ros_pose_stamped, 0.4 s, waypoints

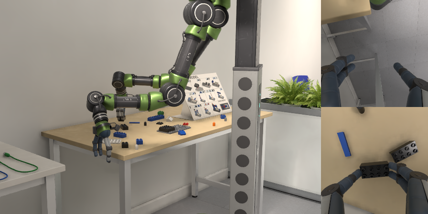R 620 -140 836, 0 0 -100, -21 98 0, 57, tips 0 -36 145, 12 38 146, -12 38 146. L 427 510 801, 0 0 -100, -77 64 0, 88, tips 0 53 145, 12 -52 146, -12 -52 146. Base. Camera -322 2029 1310, 30 -94 -17, -95 -31 0
right_pose: {position: {x: 0.6203, y: -0.1404, z: 0.8362}, orientation: {x: -0.105, y: 0.994, z: 0.000, w: 0.001}}
right_gripper: {position: 0.0571}
right_thumb: {thumb_x: 0.0000, thumb_y: -0.0363, thumb_z: 0.1445}
right_index: {index_x: 0.0115, index_y: 0.0379, index_z: 0.1463}
right_middle: {middle_x: -0.0115, middle_y: 0.0379, middle_z: 0.1463}
left_pose: {position: {x: 0.4270, y: 0.5102, z: 0.8013}, orientation: {x: 0.424, y: -0.906, z: 0.000, w: 0.001}}
left_gripper: {position: 0.0876}
left_thumb: {thumb_x: 0.0000, thumb_y: 0.0530, thumb_z: 0.1454}
left_index: {index_x: 0.0115, index_y: -0.0517, index_z: 0.1464}
left_middle: {middle_x: -0.0115, middle_y: -0.0517, middle_z: 0.1464}
base: {forward: 0.0000, left: 0.0000, turn_left: 0.000}

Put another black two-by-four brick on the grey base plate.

right_pose: {position: {x: 0.4398, y: -0.1460, z: 0.8607}, orientation: {x: -0.342, y: 0.940, z: 0.004, w: -0.001}}
right_gripper: {position: 0.0421}
right_thumb: {thumb_x: 0.0000, thumb_y: -0.0064, thumb_z: 0.1356}
right_index: {index_x: 0.0115, index_y: 0.0113, index_z: 0.1403}
right_middle: {middle_x: -0.0115, middle_y: 0.0113, middle_z: 0.1403}
left_pose: {position: {x: 0.4266, y: 0.5096, z: 0.8017}, orientation: {x: 0.424, y: -0.906, z: 0.000, w: 0.000}}
left_gripper: {position: 0.0884}
left_thumb: {thumb_x: 0.0000, thumb_y: 0.0533, thumb_z: 0.1449}
left_index: {index_x: 0.0115, index_y: -0.0518, index_z: 0.1463}
left_middle: {middle_x: -0.0115, middle_y: -0.0518, middle_z: 0.1464}
base: {forward: 0.0001, left: 0.0000, turn_left: 0.000}
